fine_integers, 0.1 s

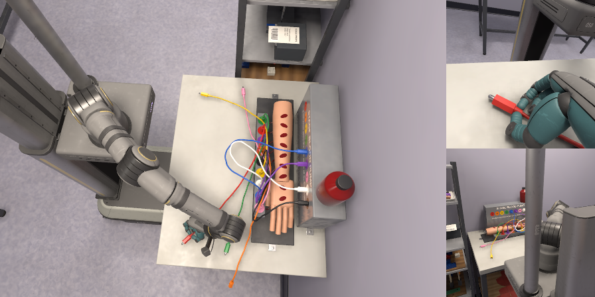R 368 -325 818, -24 -41 -88, -74 66 -10, 0, tips 15 30 91, 16 47 91, 6 37 62. Base. Camera 489 -413 1901, -3 35 -94, 100 8 -1
36765,-32508,81793,10742,-24878,4024,0,1485,2988,9077,1584,4675,9074,563,3695,6177,0,0,0

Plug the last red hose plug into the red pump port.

36782,-32527,81660,10739,-24878,4026,0,1585,4088,8477,1785,3675,8574,563,3688,5914,0,-13,-1
